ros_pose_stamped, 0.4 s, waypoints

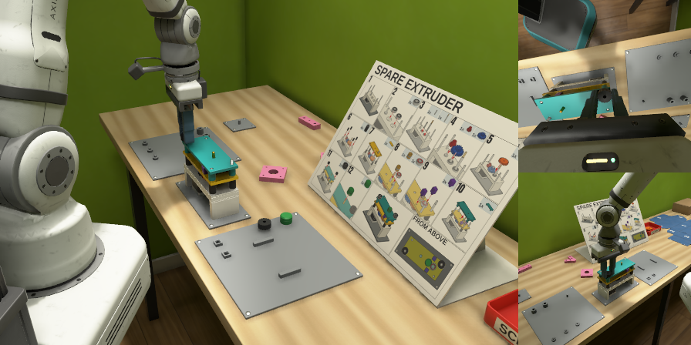R 453 -102 126, 1 0 -100, 85 52 1, 24. Base. Camera -485 -404 568, 87 14 -48, 16 -99 0
pose: {position: {x: 0.4534, y: -0.1015, z: 0.1263}, orientation: {x: 0.489, y: 0.872, z: 0.000, w: 0.005}}
gripper: {position: 0.0243}
base: {forward: 0.0000, left: 0.0000, turn_left: 0.000}

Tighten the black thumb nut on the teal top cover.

pose: {position: {x: 0.4534, y: -0.1004, z: 0.1262}, orientation: {x: 0.830, y: 0.557, z: 0.001, w: 0.003}}
gripper: {position: 0.0185}
